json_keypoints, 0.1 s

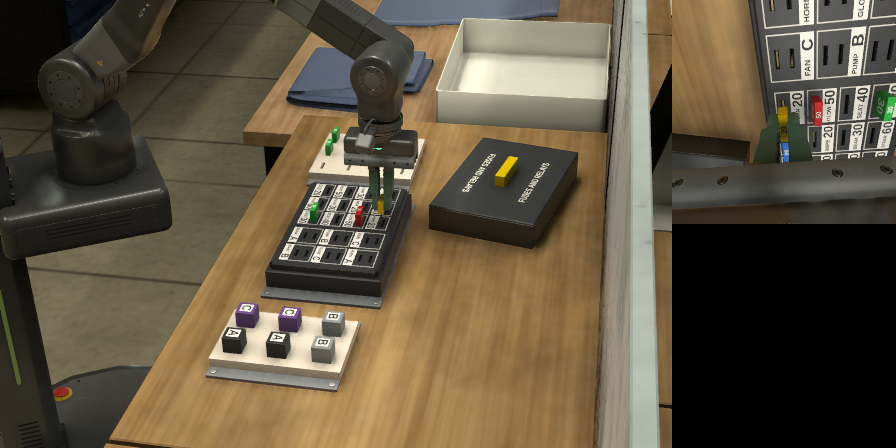R 469 -412 91, 0 0 -100, -86 52 0, 8. Base. Camera -73 -1904 963, 26 83 -50, 95 -32 -4
{"arm": {"points": [469.4, -412.5, 210.8, 481.3, -419.0, 90.7, 457.5, -404.7, 90.8]}, "base": [0.0, 0.0, 0.000]}

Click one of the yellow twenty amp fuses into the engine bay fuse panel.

{"arm": {"points": [469.1, -413.2, 201.8, 477.9, -418.3, 81.8, 460.8, -408.0, 81.8]}}
